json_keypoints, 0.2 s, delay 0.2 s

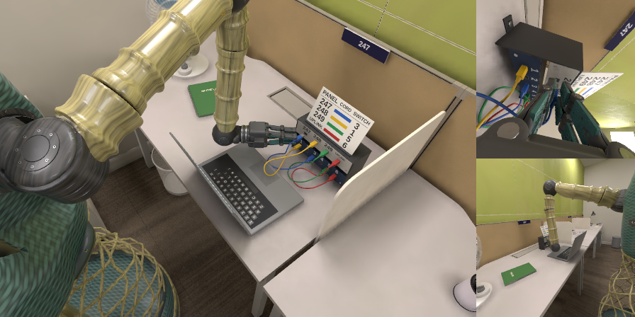R 579 -606 116, 22 -98 0, 1 0 100, 11. Base. Camera -178 -601 895, 61 15 -78, 25 -97 1
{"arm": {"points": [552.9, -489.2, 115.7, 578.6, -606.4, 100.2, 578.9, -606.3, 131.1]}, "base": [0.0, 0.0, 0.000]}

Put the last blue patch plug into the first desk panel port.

{"arm": {"points": [564.4, -499.0, 115.0, 590.5, -616.1, 104.8, 590.6, -616.1, 124.8]}}
